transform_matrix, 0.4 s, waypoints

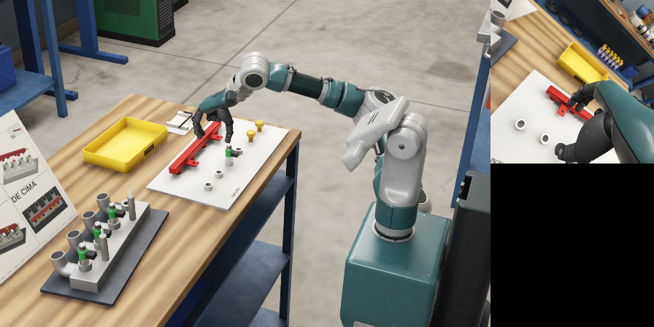R 582 -358 140, -1 0 -100, 100 0 -1, 60, tips 15 9 124, 24 84 125, 6 84 125, -10 40 66, -22 39 59. Base. Camera -79 1056 1053, 32 -78 -54, -92 -38 1
matrix: 0.000 1.000 -0.007 0.582 1.000 0.000 -0.003 -0.358 -0.003 -0.007 -1.000 0.140; gripper: 0.060; thumb: 0.015 0.009 0.124; index: 0.024 0.084 0.125; middle: 0.006 0.084 0.125; ring: -0.010 0.040 0.066; little: -0.022 0.039 0.059
base: 0.000 0.000 0.000

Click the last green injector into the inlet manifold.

matrix: 0.020 1.000 -0.004 0.566 1.000 -0.020 -0.002 -0.430 -0.002 -0.004 -1.000 0.113
